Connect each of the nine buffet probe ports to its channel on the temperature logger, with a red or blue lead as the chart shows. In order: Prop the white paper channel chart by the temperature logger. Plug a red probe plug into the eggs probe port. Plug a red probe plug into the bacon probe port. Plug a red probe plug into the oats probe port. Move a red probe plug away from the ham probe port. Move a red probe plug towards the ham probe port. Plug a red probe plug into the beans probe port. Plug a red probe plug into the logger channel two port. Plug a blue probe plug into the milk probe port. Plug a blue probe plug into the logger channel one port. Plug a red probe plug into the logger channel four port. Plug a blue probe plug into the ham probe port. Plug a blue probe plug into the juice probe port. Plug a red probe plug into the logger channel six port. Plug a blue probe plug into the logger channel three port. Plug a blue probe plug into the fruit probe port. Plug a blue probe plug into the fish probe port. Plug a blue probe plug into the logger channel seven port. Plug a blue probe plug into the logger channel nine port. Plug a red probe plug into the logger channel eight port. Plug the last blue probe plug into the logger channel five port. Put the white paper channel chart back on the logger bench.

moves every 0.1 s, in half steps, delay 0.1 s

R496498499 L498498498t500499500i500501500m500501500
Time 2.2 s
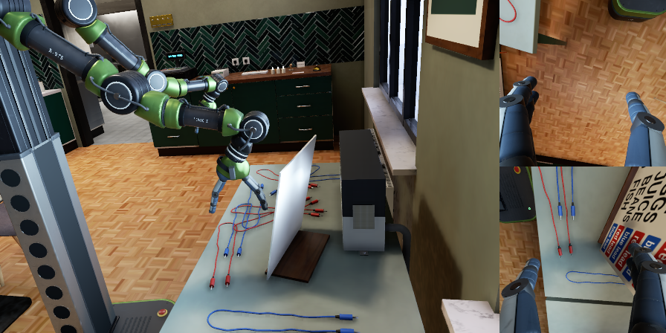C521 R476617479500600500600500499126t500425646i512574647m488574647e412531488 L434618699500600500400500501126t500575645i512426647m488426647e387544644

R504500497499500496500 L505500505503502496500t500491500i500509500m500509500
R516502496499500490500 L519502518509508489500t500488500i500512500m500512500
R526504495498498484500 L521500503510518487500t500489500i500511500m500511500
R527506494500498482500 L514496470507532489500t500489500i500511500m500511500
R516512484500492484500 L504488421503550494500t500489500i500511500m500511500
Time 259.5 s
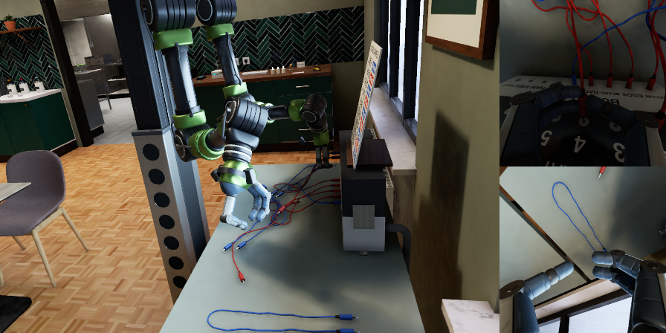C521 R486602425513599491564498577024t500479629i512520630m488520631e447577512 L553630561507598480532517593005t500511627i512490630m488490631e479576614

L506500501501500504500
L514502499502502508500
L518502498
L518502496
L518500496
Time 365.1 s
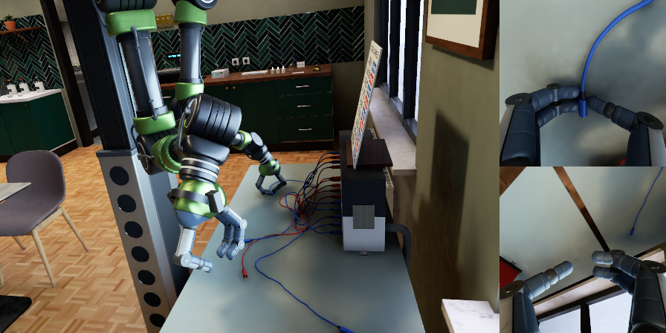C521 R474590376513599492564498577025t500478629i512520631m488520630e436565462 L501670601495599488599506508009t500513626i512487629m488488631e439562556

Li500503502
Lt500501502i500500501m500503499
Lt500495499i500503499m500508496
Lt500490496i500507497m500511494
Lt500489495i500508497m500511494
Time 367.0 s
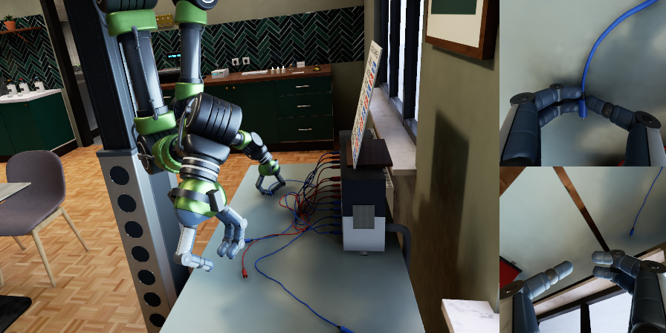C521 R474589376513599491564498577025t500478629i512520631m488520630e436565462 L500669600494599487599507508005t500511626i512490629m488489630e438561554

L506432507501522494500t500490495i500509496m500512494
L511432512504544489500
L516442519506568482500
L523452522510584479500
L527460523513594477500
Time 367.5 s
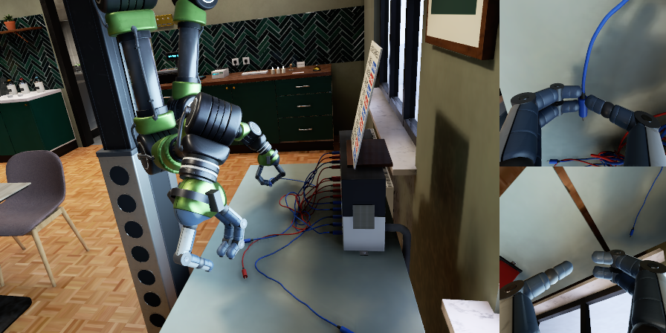C521 R474589376513599491564498577025t500478629i512520631m488520630e436565462 L501658602497599490599502489004t500511626i512490630m488490631e437560551

L531462520518600478500
L530462518520600479500
L532460514523600483500
L533460509525600484500
L534462507526600486500
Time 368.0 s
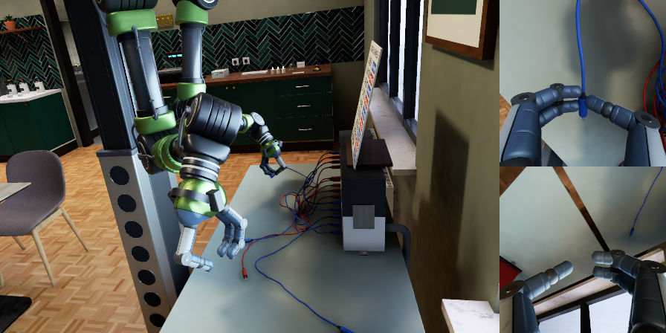C521 R474589376513599491564498577025t500478629i512520631m488520630e436565462 L508649606509600502565496424004t500511626i512490630m488490631e441562556

L533462503529600490500
L535462501531600491500
L534462495533600493500
L535462491534598495500
L534462485535598499500
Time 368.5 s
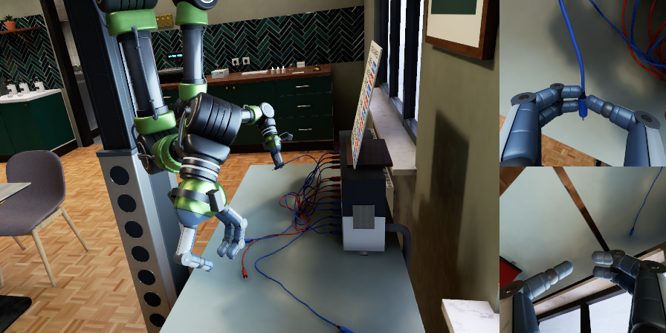C521 R474589376513599491564498577025t500478629i512520631m488520630e436565462 L515642606521597512508511401004t500511626i512490630m488490631e441563560

L533464481537596500500
L534464476537598502500
L533466473537596502500
L534466466538596504500
L532468460538596506500
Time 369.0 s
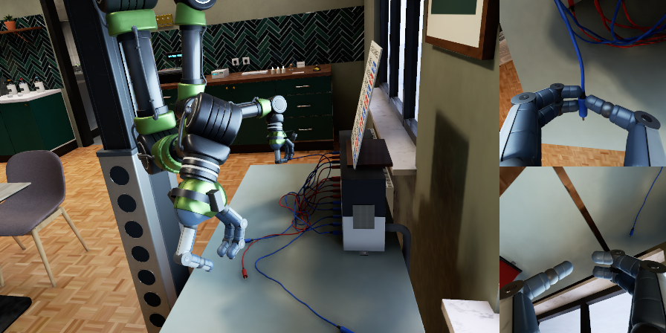C521 R474590376513599491564498577025t500478629i512520631m488520630e436565462 L522635603531593519445534424004t500511626i512490630m488490631e439563565

L531470455537598509500
L530470449537598511500
L529472443537596513500
L527474437535596513500
L526478429534596515500
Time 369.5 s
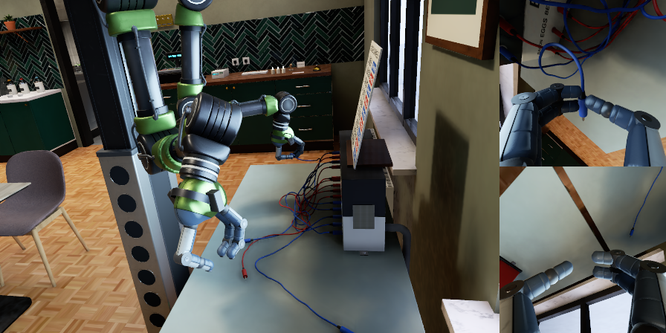C521 R474590376513599491564498577025t500478629i512520631m488520630e436565462 L529628592539590518409541493004t500511626i512490630m488490631e438563572

L525480423532598518500
L521482416530598518500
L520484410528598518500
L516488401527598521500
L516492394525598521500
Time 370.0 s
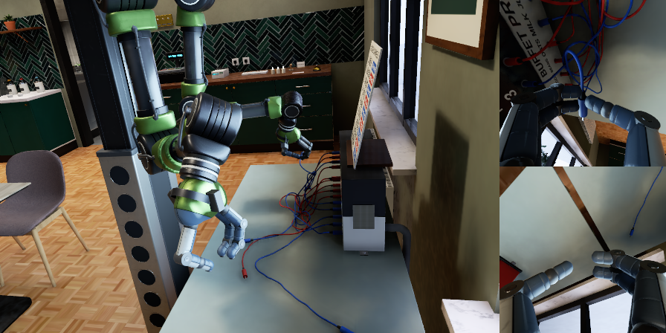C521 R475590376513599491564498577025t500478629i512520631m488520630e436565462 L534625577539591512420527554004t500511626i512490630m488490631e441564577

L513496387521600524500
L511496379518600525500
L507500370514600526500
L504504364510600527500
L502508363506596527500
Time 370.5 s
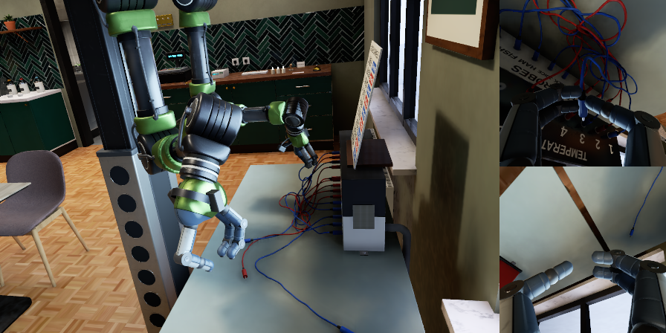C521 R475590376513599491564498577025t500478629i512520631m488520630e436565462 L537624551527596501479505598004t500511626i512491630m488490631e453565577

L502512367503588526500
L514518391500570520500
L524524421499548513500
L531526455497526507500
L533524475498512502500
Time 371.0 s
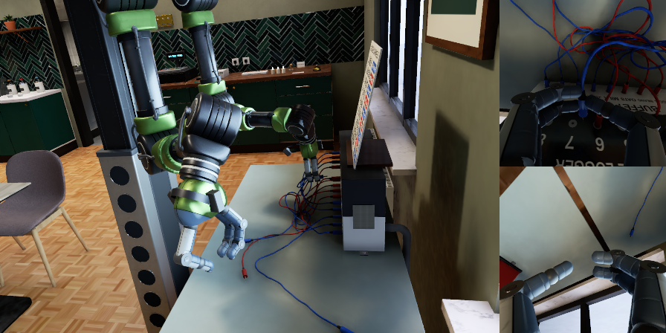C521 R474590376513599492564498577025t500478629i512520631m488520630e436565462 L539628528511599494529503596004t500511626i512491630m488490631e463565569

L527518490
L518512496
hold
hold
hold
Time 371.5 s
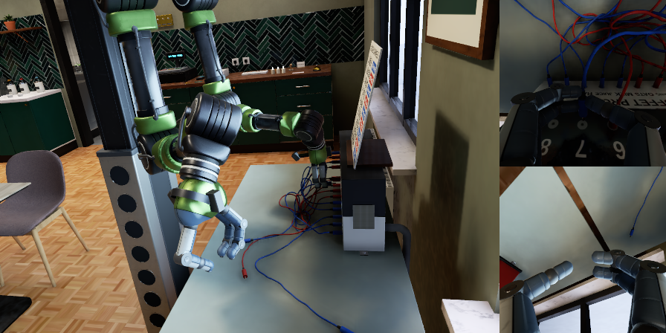C521 R474590376513599492564498577025t500478629i512520631m488520630e436565463 L544631526510599493532503595004t500511626i512491630m488490631e466564567

hold
hold
L508502498500500502500
L515504495501500504500
L521502493
L522500495
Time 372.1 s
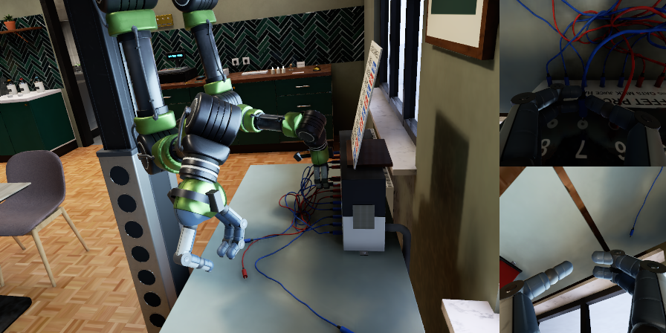C521 R474590376513599492564498577025t500478629i512520631m488520630e436565463 L545631525509599493532504595004t500511626i512491630m488490631e467564566

L520500496
L518498498
L512498499
L508498500
hold
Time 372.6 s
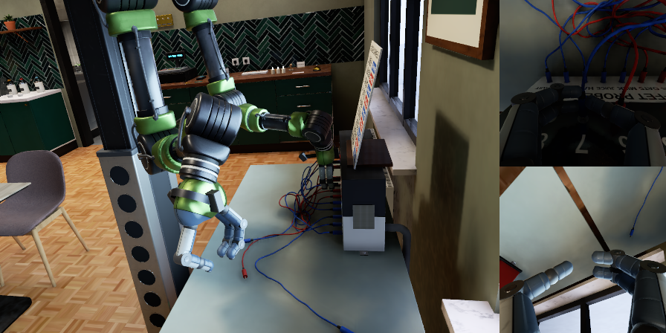C521 R474590376513599492564498577025t500478629i512520631m488520630e436565463 L549631524508599493532504595004t500511626i512491630m488490631e471563563

hold
hold
hold
L508496498t500487492i500511493m500515491
L518496496t500486491i500512493
L525494493
